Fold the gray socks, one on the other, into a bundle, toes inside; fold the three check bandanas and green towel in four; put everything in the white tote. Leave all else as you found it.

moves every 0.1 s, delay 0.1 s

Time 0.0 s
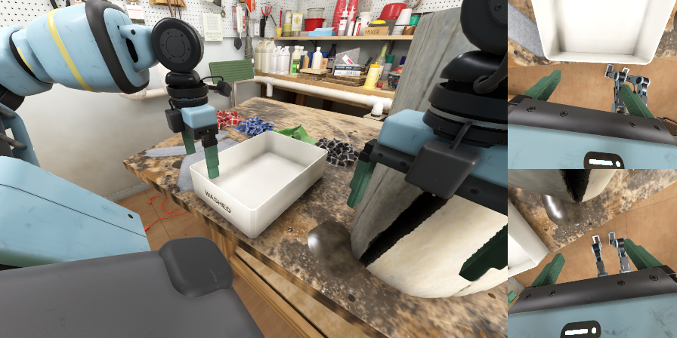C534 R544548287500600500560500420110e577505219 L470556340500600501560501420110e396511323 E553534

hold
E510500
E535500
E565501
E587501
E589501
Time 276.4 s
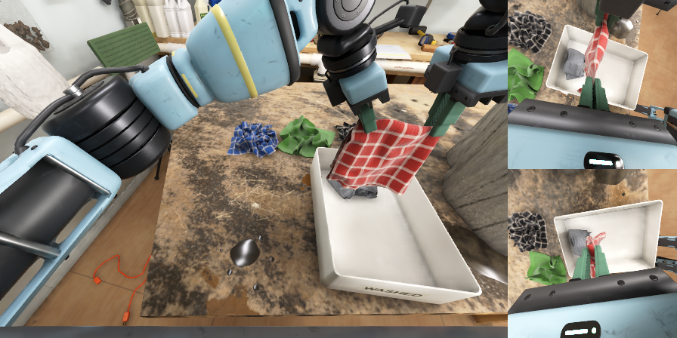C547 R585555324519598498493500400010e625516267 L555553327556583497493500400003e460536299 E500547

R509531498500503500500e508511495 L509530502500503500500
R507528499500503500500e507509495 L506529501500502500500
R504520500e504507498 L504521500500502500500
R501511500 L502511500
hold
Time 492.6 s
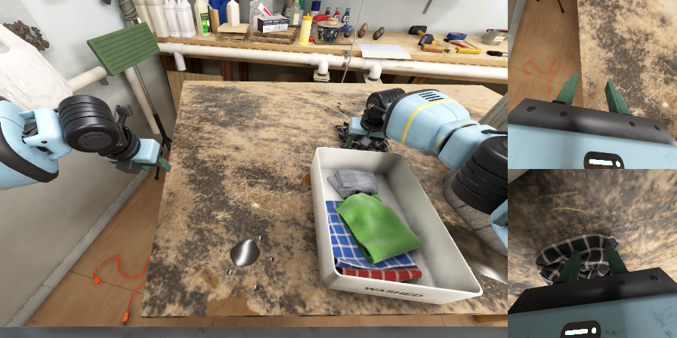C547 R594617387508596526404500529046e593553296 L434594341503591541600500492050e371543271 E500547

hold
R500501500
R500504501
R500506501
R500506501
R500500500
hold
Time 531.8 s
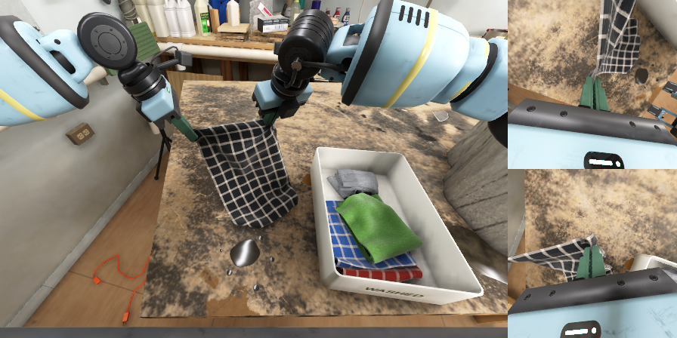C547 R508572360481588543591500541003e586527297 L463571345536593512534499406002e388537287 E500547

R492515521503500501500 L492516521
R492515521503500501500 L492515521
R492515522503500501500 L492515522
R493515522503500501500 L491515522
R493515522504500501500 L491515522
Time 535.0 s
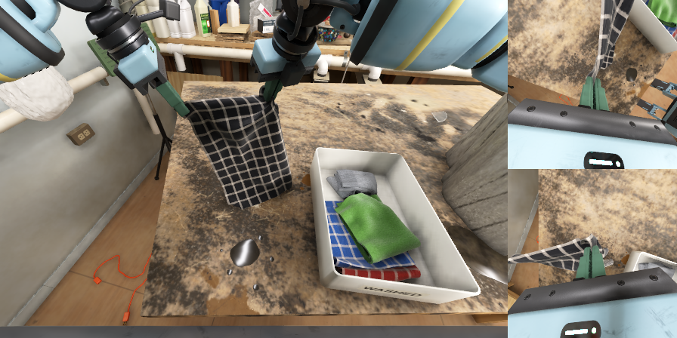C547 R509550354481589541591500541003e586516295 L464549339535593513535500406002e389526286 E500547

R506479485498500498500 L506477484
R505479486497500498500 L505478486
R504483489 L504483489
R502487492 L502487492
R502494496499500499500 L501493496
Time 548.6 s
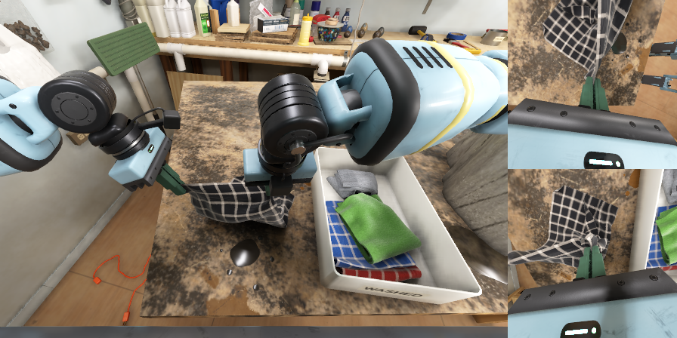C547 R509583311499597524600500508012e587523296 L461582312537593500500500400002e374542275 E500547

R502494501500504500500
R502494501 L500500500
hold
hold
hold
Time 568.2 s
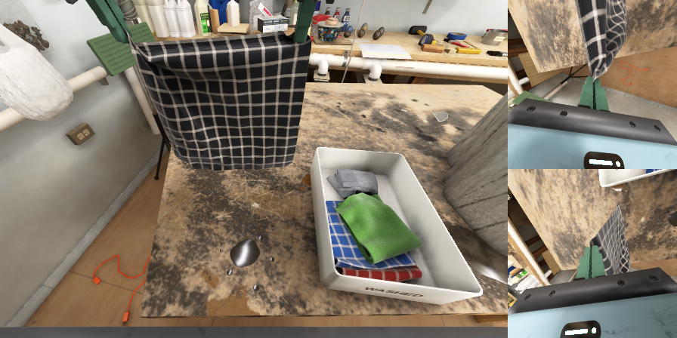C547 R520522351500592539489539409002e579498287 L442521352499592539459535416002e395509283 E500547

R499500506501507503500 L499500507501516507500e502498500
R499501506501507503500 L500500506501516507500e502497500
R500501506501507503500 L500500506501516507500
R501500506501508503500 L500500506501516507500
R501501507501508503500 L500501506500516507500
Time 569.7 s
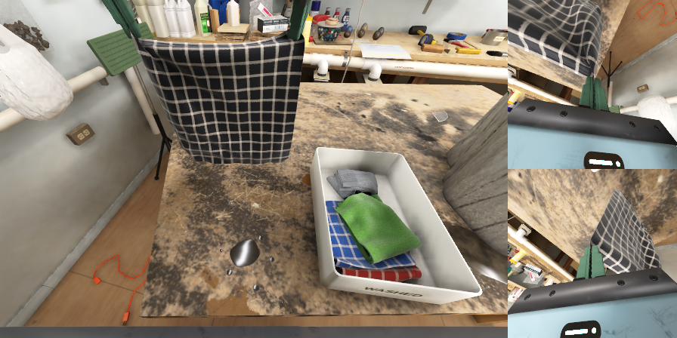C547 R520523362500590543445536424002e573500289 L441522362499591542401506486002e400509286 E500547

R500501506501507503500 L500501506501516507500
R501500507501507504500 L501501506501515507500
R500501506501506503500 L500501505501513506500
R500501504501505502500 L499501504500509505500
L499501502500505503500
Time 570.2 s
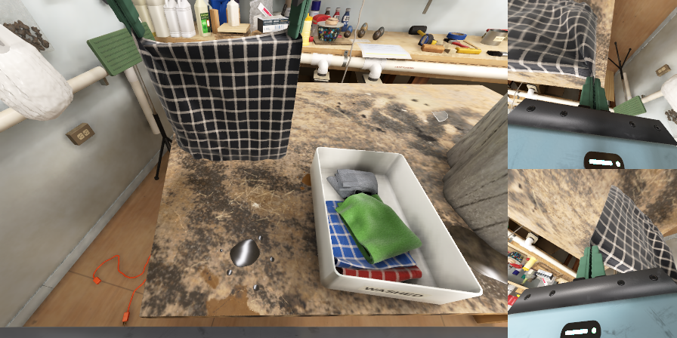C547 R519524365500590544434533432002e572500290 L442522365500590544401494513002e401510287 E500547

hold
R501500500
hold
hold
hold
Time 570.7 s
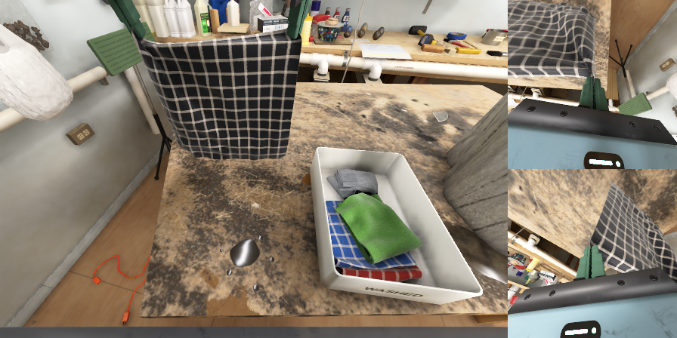C547 R519524365500590544433533433002e572500290 L442522366500590544401493515002e401510287 E500547

hold
hold
hold
hold
hold
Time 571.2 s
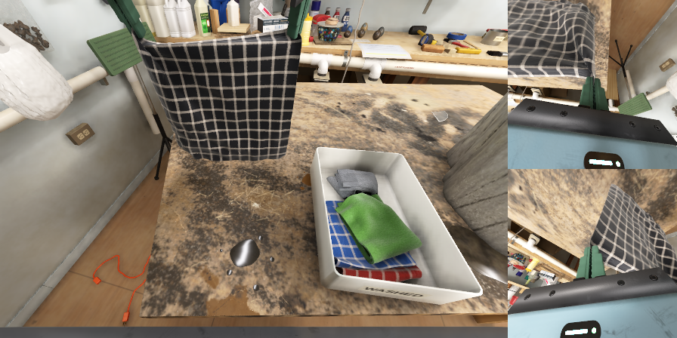C547 R519524365500590544433533433002e572500290 L442522366500590544401493515002e401510287 E500547

hold
hold
hold
hold
hold
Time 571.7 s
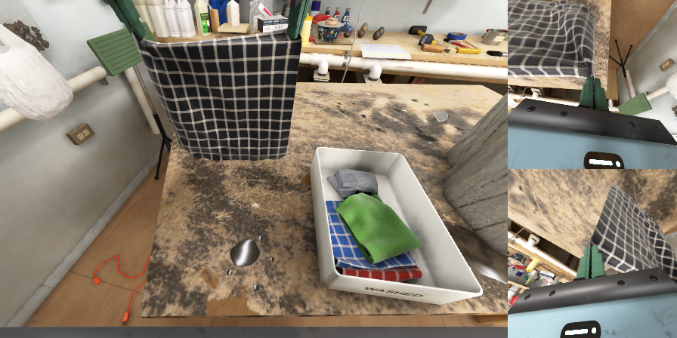C547 R520524365500590544433533433002e572500290 L442522366500590544401493515002e401510287 E500547

hold
hold
R501504508 L499503508501500500500
R501508516501500500500 L499507515502500500500
R501515518502500500500 L500514517502500501500
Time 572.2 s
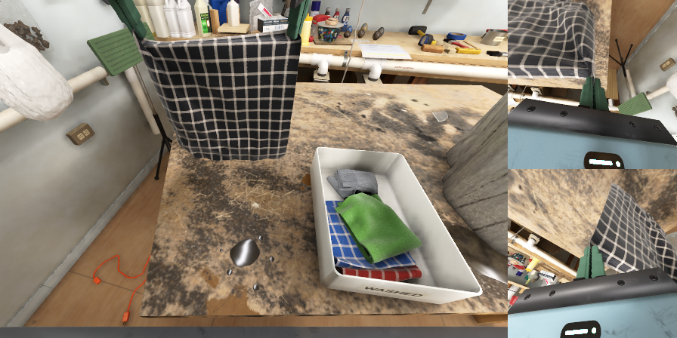C547 R520525368500589545433533433002e570502291 L441524369501589545401493515002e402511288 E500547

R500518514 L500518514502500501500
R501523505 L500523505
R500525497499500500500 L499525496499500500500e488510498
R500524490 L499525490498500500500
R501522485498500500500 L500521485498500500500
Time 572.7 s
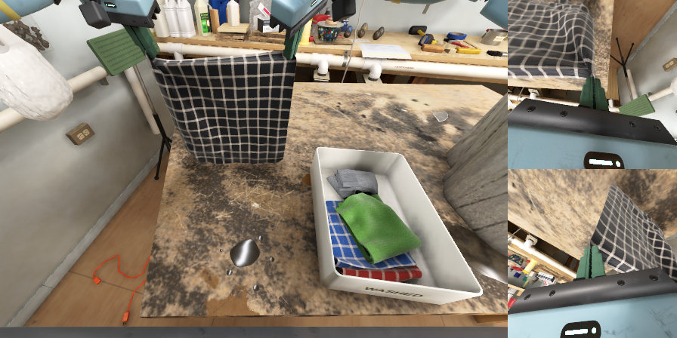C547 R520537370500589545433533433002e574507293 L441536370500589545401492515002e399516289 E500547

R501520480497500500500 L500520480497500500500
R501518477497500499500 L500518477497500500500
R501518477497500499500 L500518476497500500500
R501518478497500500500e513500497 L500519477497500500500
R501519479497500500500 L500520478497500500500
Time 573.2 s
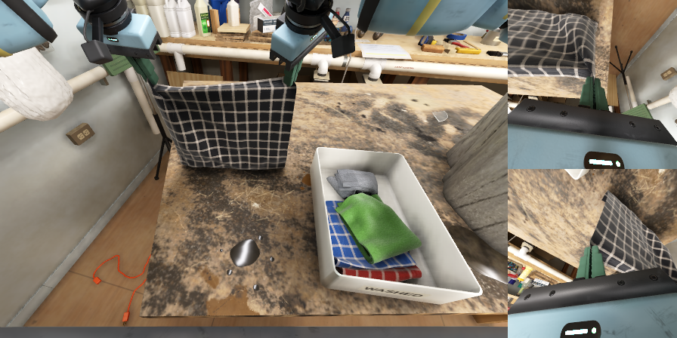C547 R520548358500591541434531432002e583508292 L442546359500591541401493514002e390521285 E500547

R501519479497500500500 L500519478497500500500
R500519479497500500500 L500519478496501500500e488504492
R500519479497501500500 L499519479
R500518478497500500500 L500518479497500501500
R501518478497500500500 L500519478497500500500
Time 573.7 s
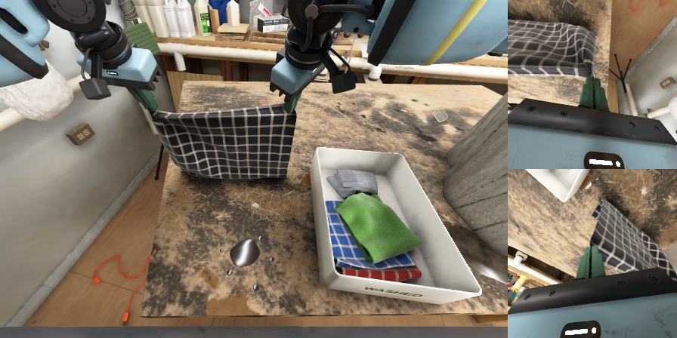C547 R520558347500593537434527430002e589511291 L442556348500593537401494515002e384525282 E500547

R501517479497500500500 L500517478497500500500
R500517478496500499500 L500517477496500500500
R500517478496500499500 L500517477496500500500
R501517478497500500500 L500517477497500500500
R501517477497500500500 L500516477497500500500
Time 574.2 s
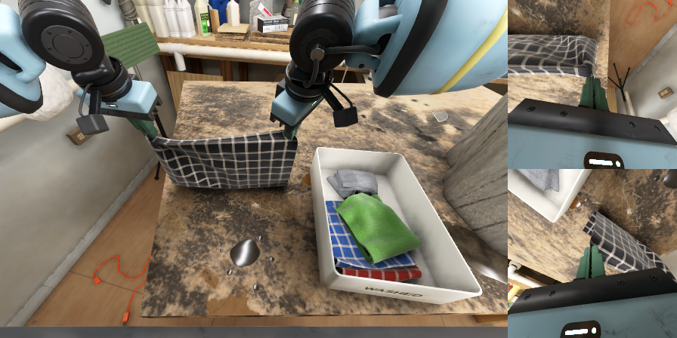C547 R520567335500595531434523429002e593513291 L442566336500595532401495515002e379529278 E500547

R501516477497500500500 L500516477496501501500
R500516477496500500500 L500516477496501501500
R500516477496500500500e503501499 L500516476497500500500e493503493
R500516476497500500500 L499516476497500500500e491503491
R500514476497500500500 L500514476497500500500
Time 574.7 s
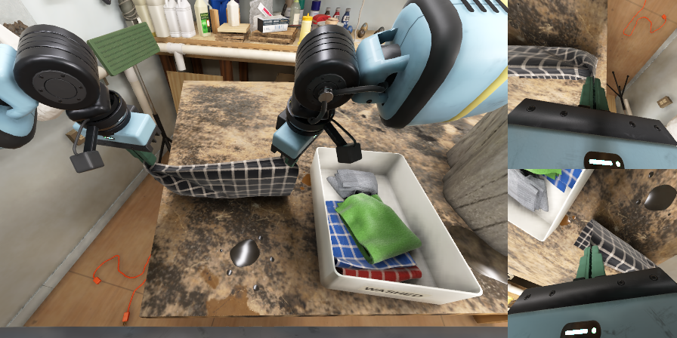C547 R520576322499597526434519428002e595515290 L442574323500596526401496516002e374531274 E500547

R501514476496501499500 L500515476496500500500
R501515477496501499500 L500515477496500500500
R500512481497500500500 L500512481
R500508486 L500508486498500500500
R501504492 L500504492
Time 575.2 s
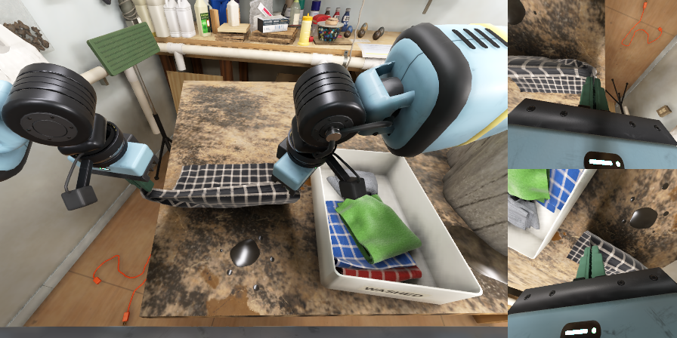C547 R520582312500598521433516427002e596517291 L442581313500598522401497516002e372534271 E500547

hold
hold
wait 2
R500500500
R500500501 L500499502
R500500507 L500500506
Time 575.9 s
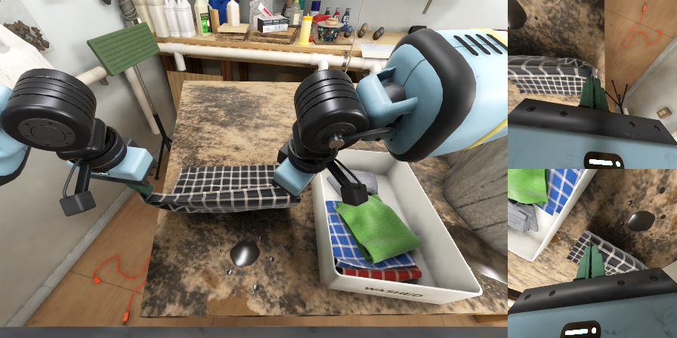C547 R520583311500598521433515427002e596517291 L442581312500598521401497516002e371535271 E500547

R500501513 L500500511
R500501519 L501501516501499500500
R501501522501501500500 L501501520
R501502523 L500502521
R500503522 L500502521501499501500e507498508
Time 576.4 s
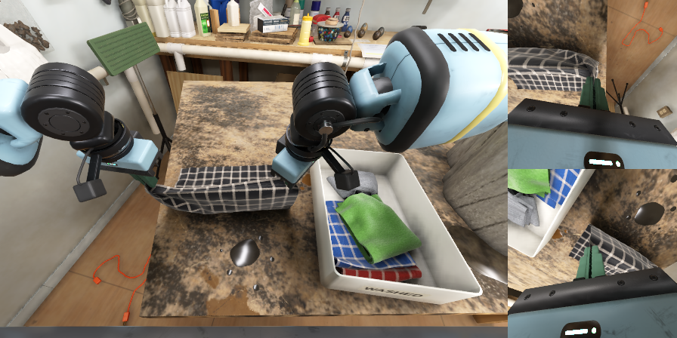C547 R520583320500598521433516428002e595520292 L442582320500598521401497515002e374535274 E500547

R500503522501501500500e495502503 L500502520e506497507
R501503522e496501502 L500502520501499500500
R500503523501500500500 L500504521502500500500
R500507522501500500500 L500507521
R500508522502500500500 L500507521502500500500
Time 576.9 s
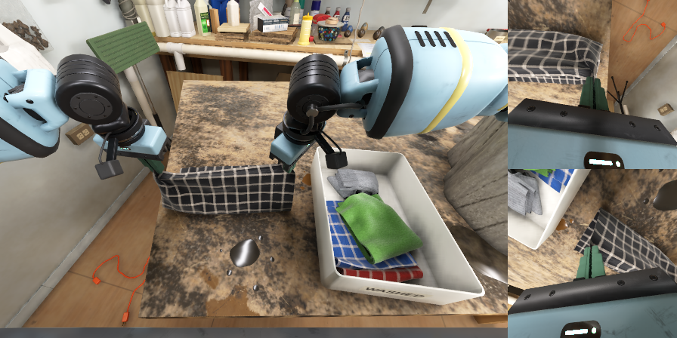C547 R520584331500597522432517428002e592521293 L443582330499597523401496513002e378535278 E500547

R501510522502500500500 L500510520
R501510521 L500511520502500500500
R500511520501500500500 L500512519e507502506
R500512519502500500500 L500512518
R500512518 L500512517501501500500
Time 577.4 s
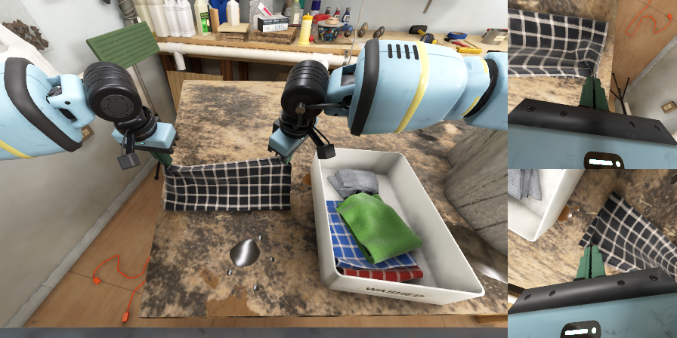C547 R520590343500597525432518429002e589526296 L443589342500597525401496513002e382538282 E500547

R501516517 L500516516
R501515517501500500500 L500515516502500500500
R501516516 L501516516
R500517515501500500500 L500517514
R500518514 L500518514
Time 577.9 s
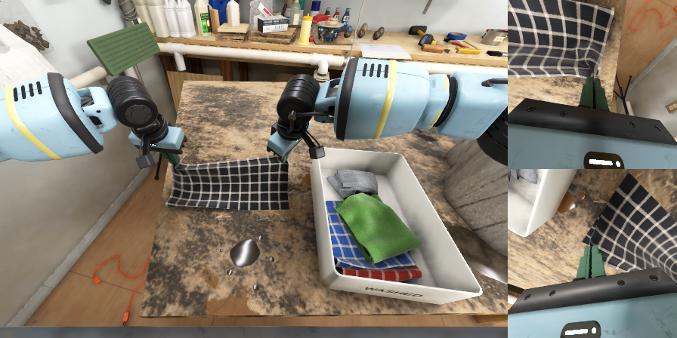C547 R521599352500597526432519429002e585532298 L443597350500596527401496513002e386542286 E500547

R501519513501500500500 L500519513
R500519513 L500519512
R500519512 L500519511501500501500
R500519511 L499520510
R501519510 L499519509
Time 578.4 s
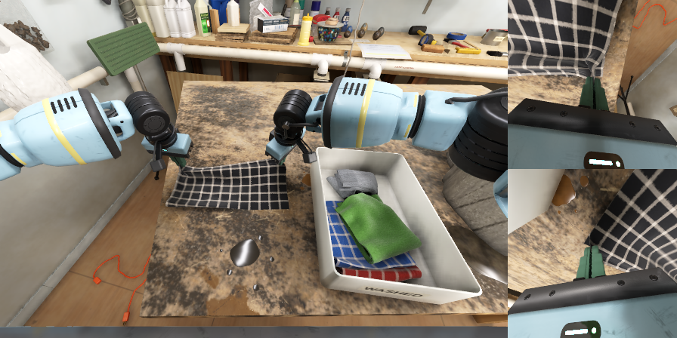C547 R521609359500596527432520429002e581539300 L443607357499596527401496513002e390548288 E500547

R500516508 L500515507
R500511505 L500511505
R500505502
R501502501
hold
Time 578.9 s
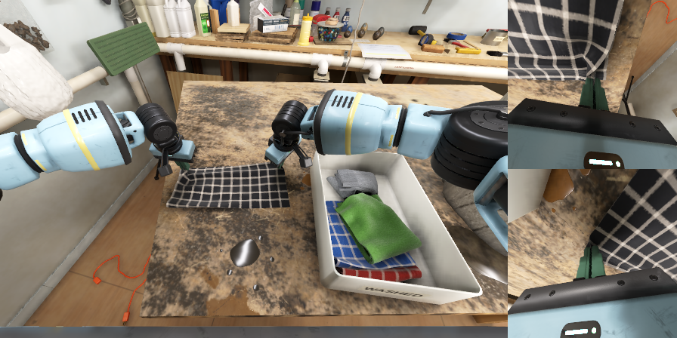C547 R521615362500596527432520429002e579542301 L443614360499596528401496513002e391550289 E500547

hold
R500502501499501498500 L499503502500498499500e501498501
R500503501499501496500 L499505503500497499500
R500505501499501495500 L499506504500496499500
R501504502499501496500 L500506503500496498500
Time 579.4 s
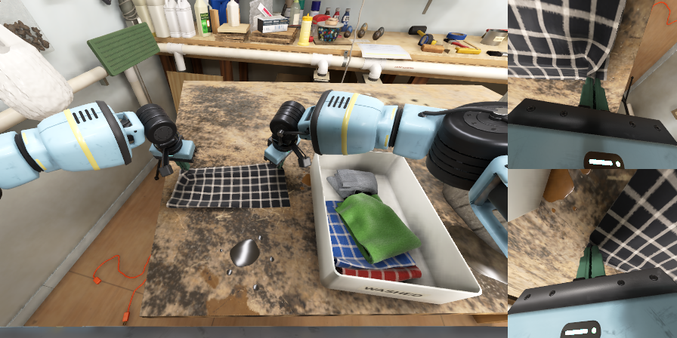C547 R521616362503596526433522429002e576543301 L443615361500596528401497510002e392550290 E500547

R501503501499501497500 L500504502500497499500
hold
hold
hold
R503499503499499500522 L495501500500500500522
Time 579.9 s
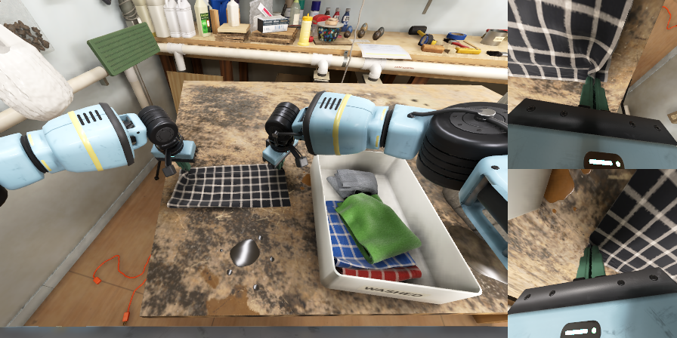C547 R521617363507597525433523430002e574543302 L443616362500596528400498506002e392551290 E500547

R505498506 L490502501
R506499508 L488501501
R506500507 L489500501
R508500507 L489500500
R508500508 L489500500
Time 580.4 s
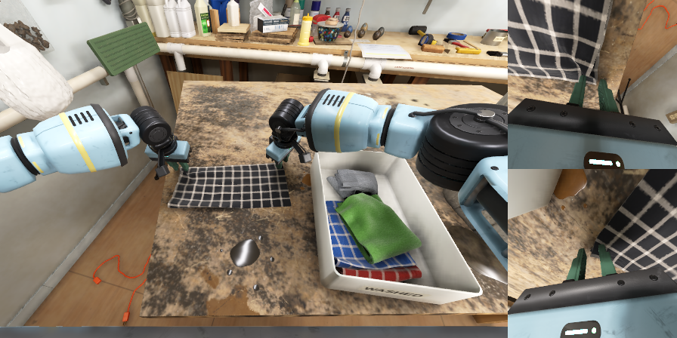C547 R524617366507597524433523429024e575544301 L437616362500596528400498506024e389551288 E500547

R508500509 L489500501
R507500508 L490500501
R505500505 L493500500
hold
hold
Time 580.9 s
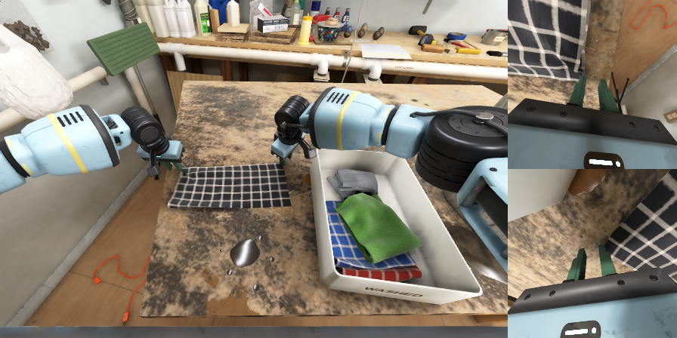C547 R527617370507597524433523429024e575544301 L433616362500596528400498506024e387551286 E500547

hold
R499490499500497500538 L501490500500496499538
R498479498500493500500 L502480499500491498500
R497472498499490499500 L502473498501487496500
R497474498499488498500 L503474497502484495500
R495479498499487498500 L503479497502483495500e496489498
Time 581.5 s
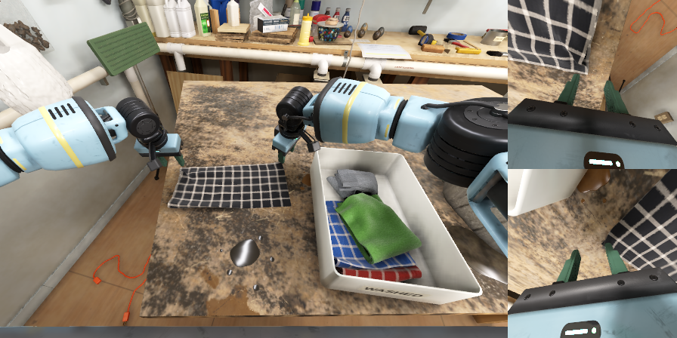C547 R526608369505597524442523422060e576539301 L434608361500596529400503492061e386548286 E500547

R495484498499488498500 L503485496501483494500
R495487498499488498500 L504488495501483494500
R494488499499488498500e496490500 L505488495502483494500
R494490498499488498500 L506489495502483494500
R494491499499488497500 L505491494502484494500
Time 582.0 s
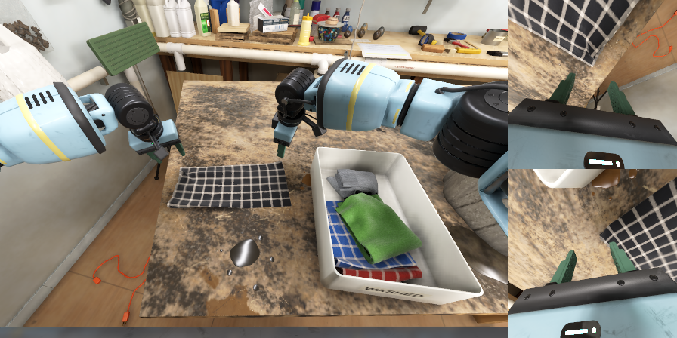C547 R524600368503597524462523410062e576534301 L436600359501595532409514461062e384545284 E500547

R493492499499488498500 L506493494502484494500
R493493498499488498500 L506493493502483494500
R494493498499488498500 L507494493501483494500
R493494499499488498500 L507495493501483494500
R492496499499489498500 L507496493502483494500
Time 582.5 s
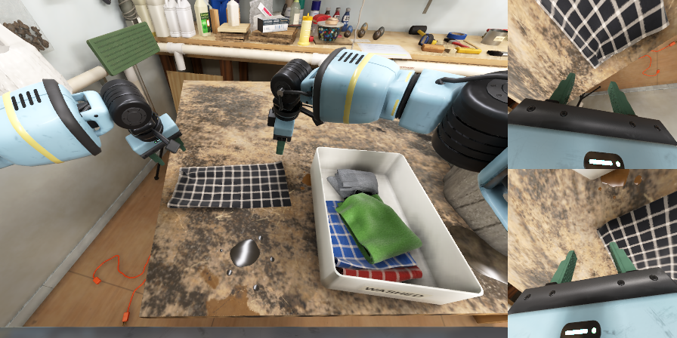C547 R520596367502597522485522404062e574533301 L439596355501593535428525435062e383545283 E500547

R492497498499488497500 L507496493502483494500e499498499
R492497498499488497500 L507497493502484494500e499498499
R493498499499488498500 L507498493502484494500e500500500
R492500499499488498500 L507499493502484493500
R492500499500488498500 L508498493502484492500
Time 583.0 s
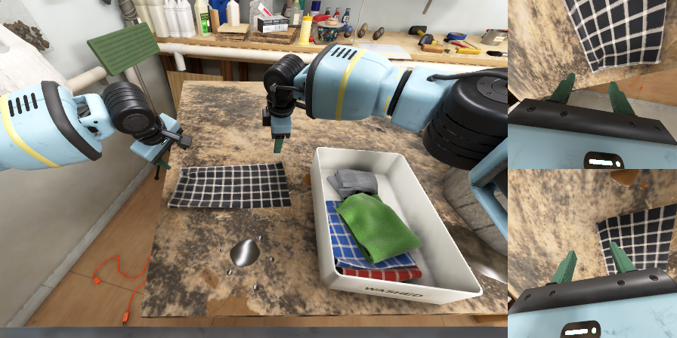C547 R516594366501598521507521402062e570533301 L443594351500592539454535418062e382545283 E500547

R492499498500488498500 L508498493502484491500
R492500498499487498500 L508499493502484492500
R491500498499487498500 L509499493502484492500
R491500499500488498500 L510500493502484492500
R491500499500488498500 L510499493502484491500
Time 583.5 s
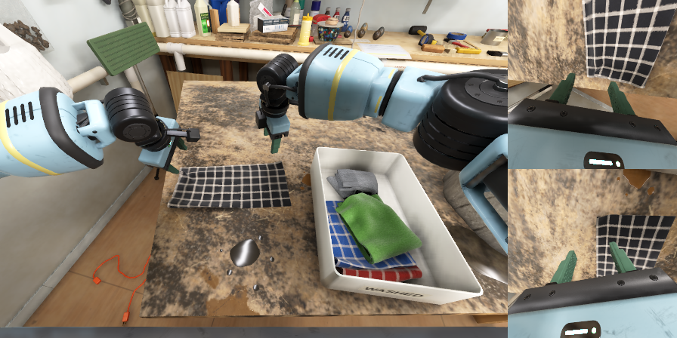C547 R511594365500598520531519407062e567533302 L447593348501590544486543411062e382547282 E500547

R491500498499488498500 L510499493502484491500
R491500498499488497500 L510499493502484492500e502501502
R491500498500487497500 L510499493502484492500
R491500498500487498500 L511499493502485492500
R490500498499488498500 L511500493502485492500
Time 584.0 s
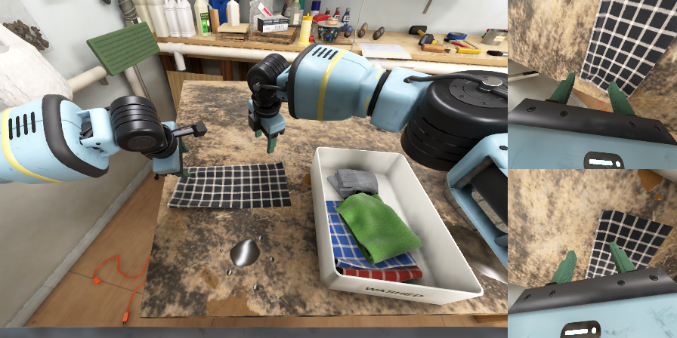C547 R507594364500598519553516417062e563533302 L453593344502588548520546414062e383549283 E500547

R490500498499488498500 L511500493502484492500
R490500498499487498500 L511499493502484492500
R490500498500487498500 L511499493503484492500
R490500498500488498500 L512500492503484492500
R490500498499488498500 L512501492502485491500
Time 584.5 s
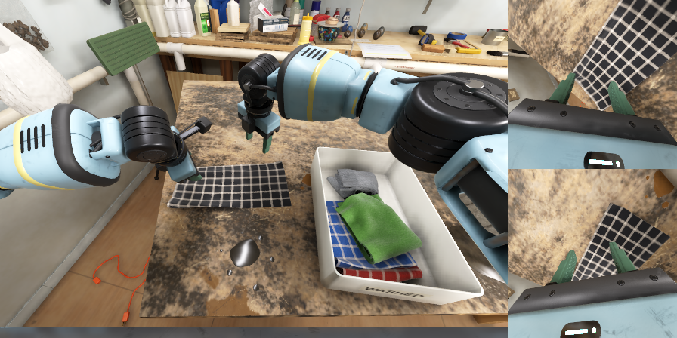C547 R501594363499598518571513431062e558534302 L459592340500585552551545427062e387553286 E500547

R489501498499487498500 L512500493502485490500
R489502498500486498500 L513501492502485490500e507505504
R490502498500487497500 L514502491502485490500
R489503497499487497500 L515503492502486490500
R488505497499487498500 L514505492501486490500
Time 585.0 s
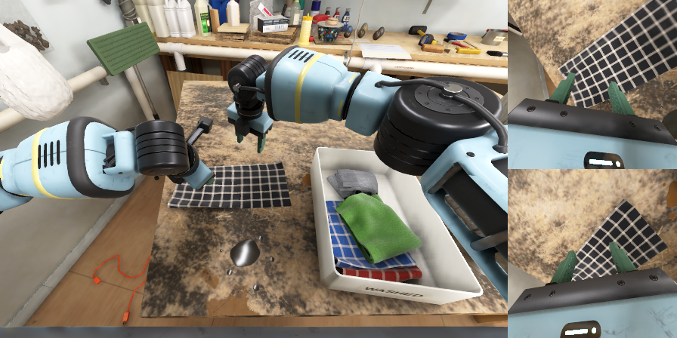C547 R495595362500599517586509450062e552536301 L466593336500583556577536447062e392557288 E500547

R488505497499486498500 L514505492502485490500
R489506498500486498500 L515506492502485489500
R488507497500487498500 L515507492502486489500
R488508497499487498500 L514508493502485490500
R488509497499486498500 L514509494502485490500
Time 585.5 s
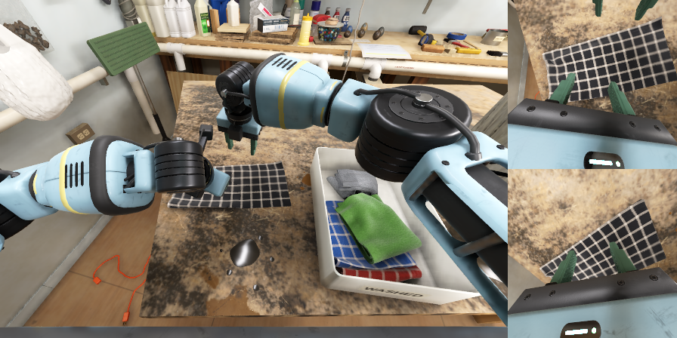C547 R489598361499599515596505474062e546538301 L474597331501581559594520471062e399565290 E500547

R489511497499487498500 L513510495502486490500e514515502
R489516497500488498500 L513515496502487491500e512515501
R490521497500489498500 L512520496502488491500e511517499
R492522497499491498500 L509521497502491493500
R494519499500494499500 L506518498501494495500
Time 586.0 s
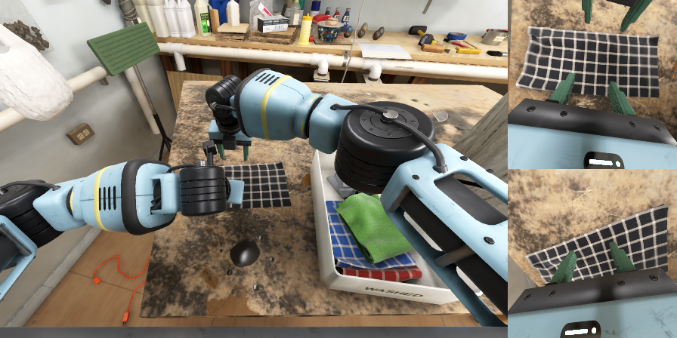C547 R484605359499599514600501495062e540543299 L480603329500579562600505494062e404572291 E500547

R496511499500497500500 L503510499500497497500
L501504500500499499500
R500500500
hold
R500501500 L500501500
